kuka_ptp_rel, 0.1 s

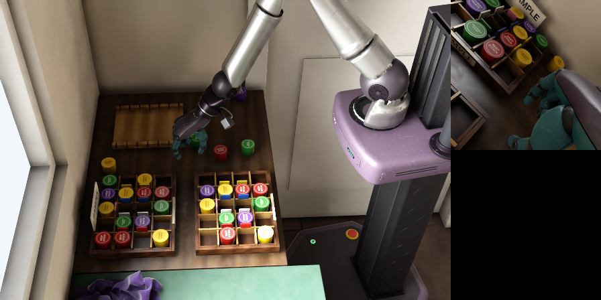R joints 38 46 18 111 -39 -10 7, 529 -128 79, -1 0 -100, 100 8 -1, 30, tips 15 15 124, 15 78 125, 7 44 74, -10 41 66, -22 39 60. Torso joints 764. Base. Camera 687 1018 1287, -15 -68 -72, -98 22 0

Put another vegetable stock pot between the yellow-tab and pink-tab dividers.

PTP_REL {A1 0.36, A2 -0.43, A3 -2.07, A4 0.37, A5 2.01, A6 -0.73, A7 0.73}
GRIP(30.8)
